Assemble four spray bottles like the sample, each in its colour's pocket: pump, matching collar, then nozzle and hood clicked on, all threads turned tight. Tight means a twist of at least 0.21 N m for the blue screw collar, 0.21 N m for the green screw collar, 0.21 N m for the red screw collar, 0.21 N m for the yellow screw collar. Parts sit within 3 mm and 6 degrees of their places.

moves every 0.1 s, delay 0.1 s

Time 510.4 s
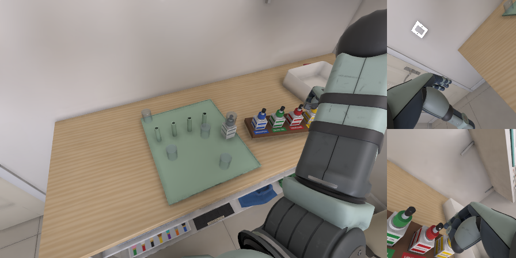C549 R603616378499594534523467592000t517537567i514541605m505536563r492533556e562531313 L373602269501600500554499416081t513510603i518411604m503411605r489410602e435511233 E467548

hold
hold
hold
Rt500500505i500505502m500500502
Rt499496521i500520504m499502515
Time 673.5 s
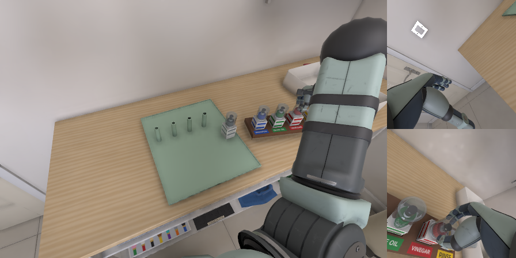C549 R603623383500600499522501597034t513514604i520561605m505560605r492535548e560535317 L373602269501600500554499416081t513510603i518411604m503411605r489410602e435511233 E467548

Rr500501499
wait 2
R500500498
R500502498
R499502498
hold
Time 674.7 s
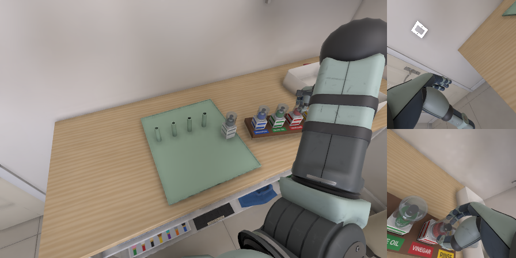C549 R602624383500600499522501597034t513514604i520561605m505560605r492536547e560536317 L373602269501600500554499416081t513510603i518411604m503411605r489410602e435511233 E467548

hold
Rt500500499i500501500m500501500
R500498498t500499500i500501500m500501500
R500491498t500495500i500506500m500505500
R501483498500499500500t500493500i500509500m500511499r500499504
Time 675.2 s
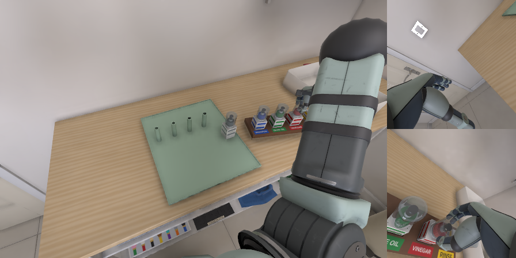C549 R602624383500600499523501597039t513512604i520563605m505563606r492536547e560536317 L373602269501600500554499416081t513510603i518411604m503411605r489410602e435511233 E467548

R505474499t500493500i500510500r500498505
R511471500t500497500m500507500r500498506
R523478502r500499505
R535490504
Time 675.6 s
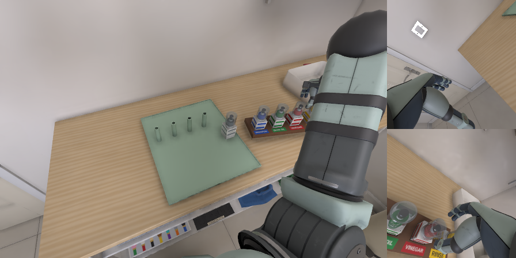C549 R605615383500600499522501598056t513505604i520573605m505573605r492534552e561532314 L373602269501600500553499416081t513510603i518411604m503411605r489410602e435511233 E467548

R539503505
R535511504r500500501
R520517502501500500500
R506520501
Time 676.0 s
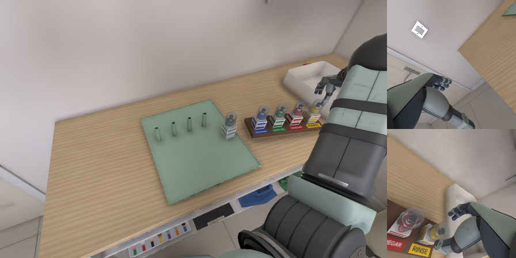C549 R620615385499600499522501597056t513505604i520574605m505574605r492534555e573540313 L373602269501600500553499416081t513510603i518411604m503411605r489410602e434511233 E467548

R500519500
R499515499
R500509498
R500503498
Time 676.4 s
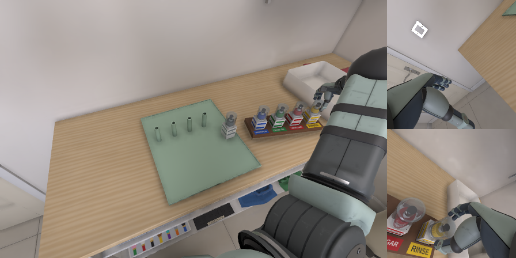C549 R622623386500600499522501597056t513505604i520574605m505574605r492534555e576545315 L373602269501600500554499416081t513510603i518411604m503411605r489410602e434511233 E467548

hold
hold
hold
hold
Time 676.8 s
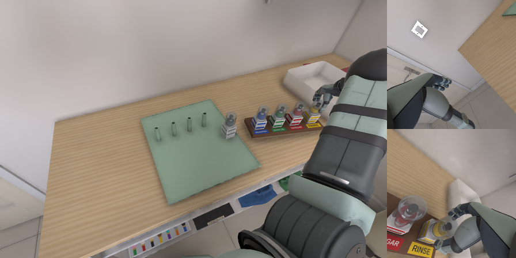C549 R622624386500600500522501597056t513505604i520574605m505574605r492534555e576546315 L373602269501600500554499416081t513510603i518411604m503411605r489410602e434511233 E467548

Rt500505500i500496500m500497500
Rt500506500i500495500m500495500
Rt500506500i500495500
Rt500505500i500495500m500495500
Rt500504500i500495500m500495500
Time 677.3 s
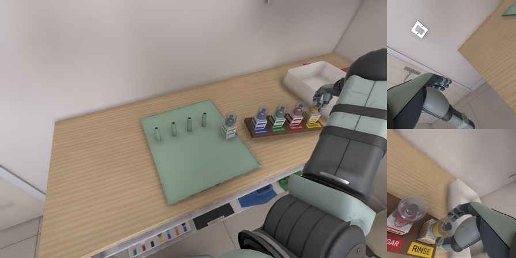C549 R622624386500600500522501597046t513511604i520569605m505570605r492534555e576546315 L373602269501600500554499416081t513510603i518411604m503411605r489410602e434511233 E467548

Rt500504500i500495500m500495500
Rt500504500i500495500m500495500
Rt500504500i500495500m500495500
Rt500499500i499500500m501495500
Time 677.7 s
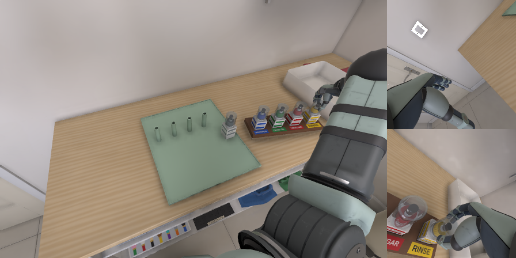C549 R622624386500600500522501597037t513514604i520563605m505563606r492534555e576546315 L373602269501600500554499416081t513510603i518411604m503411605r489410602e434511233 E467548

Rt500503500i499498500m500498500
Rt501510498i499496499m500496498r500500498
Rt501518497i500492499m500494498
Rt501518496i500492498m500493497r500500497
Rt501518496i499490498m500491497
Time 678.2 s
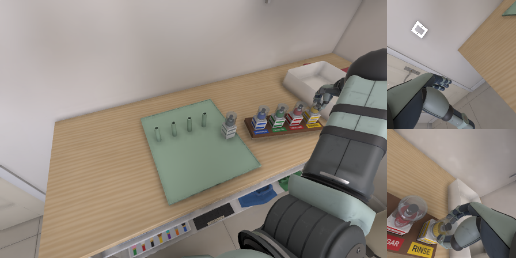C549 R622624386500600500522501597035t513515604i520562605m505562605r492534554e576546315 L373602269501600500554499416081t513510603i518411604m503411605r489410602e434511233 E467548

Rr500500498
Rr500500498
Rr500500498
hold
Rr500500498
R499498499
R499497499
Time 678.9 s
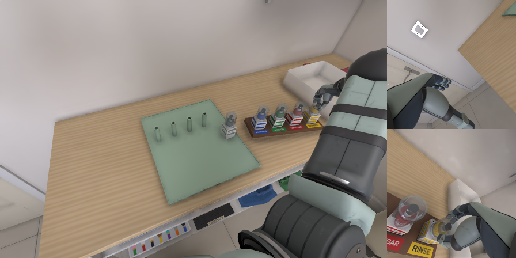C549 R622624386500600500522501597034t513515604i520562605m505562605r492534550e576546315 L373602269501600500554499416081t513510603i518411604m503411605r489410602e434511233 E467548

R500496499r500501498
R500496498
R500496498
hold
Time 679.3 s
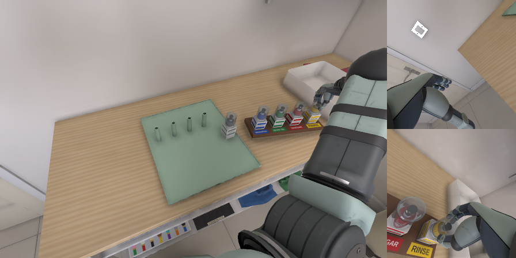C549 R622623386500600499522501597034t513515604i520562605m505562605r492534548e576546315 L373602269501600500554499416081t513510603i518411604m503411605r489410602e434511233 E467548

R499498499r500501500
hold
hold
hold
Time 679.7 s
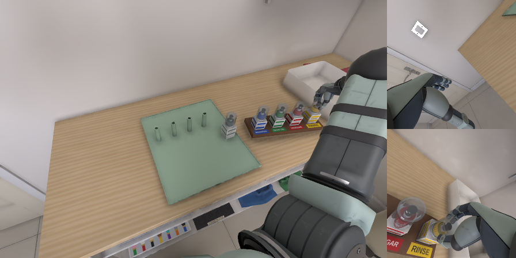C549 R622623386500600500522501597034t513515604i520562605m505562605r492535547e576545315 L373602269501600500554499416081t513510603i518411604m503411605r489410602e434511233 E467548

R500501498
R500503498
hold
hold
R499499499
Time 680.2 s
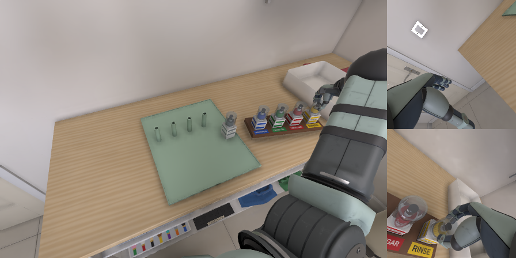C549 R622624386500600500522501597034t513515604i520562605m505562605r492536547e576546315 L373602269501600500554499416081t513510603i518411604m503411605r489410602e434511233 E467548

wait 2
Rt501513498i499493499m500494499
R500499499500501500500t500505500i500498500m500498500
Rt500499500i500501500m500501500
hold
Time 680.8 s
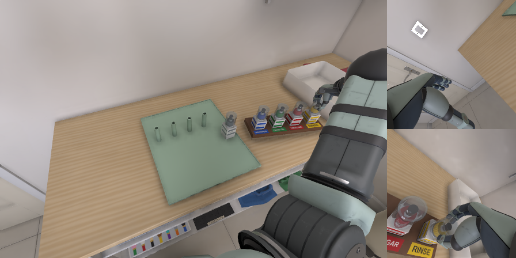C549 R622624386500600500523501597036t513514605i520563605m505563605r492536547e576546315 L373602269501600500554499416081t513510603i518411604m503411605r489410602e434511233 E467548

R500499498i500501500m500501500
R500497498t501500500i500501500m500501500
R500488498t500498500i500503500m500503500
R500477498t500493500i500507500m500507500r500499502
R499469498t500491500i500509500m500509500r500499504
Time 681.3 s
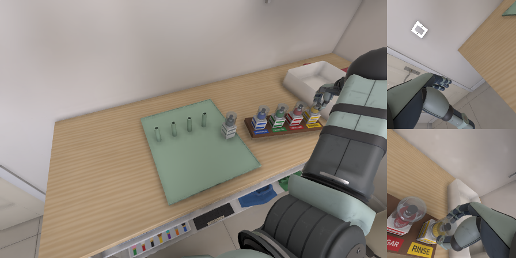C549 R622622386500600499523501597039t513513604i520565605m505565605r492536547e575545314 L373602269501600500553499416081t513510603i518411604m503411605r489410602e434511233 E467548

R499465497t500494500r500499505
R497461494r500499505
R494457490r500499504
R490458483
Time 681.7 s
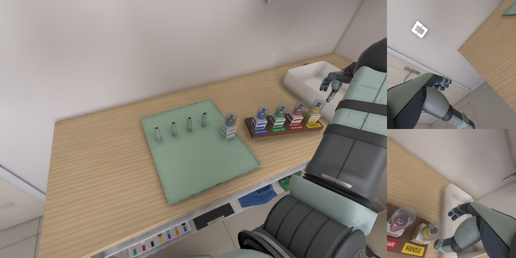C549 R621608385500600500523501597055t513505604i520573605m505573605r492534552e574538311 L373602269501600500554499416081t513510603i518411604m503411605r489410602e434511233 E467548

R486462476e480472487
R482469470r500500501
R479476467
R478484465e468478490
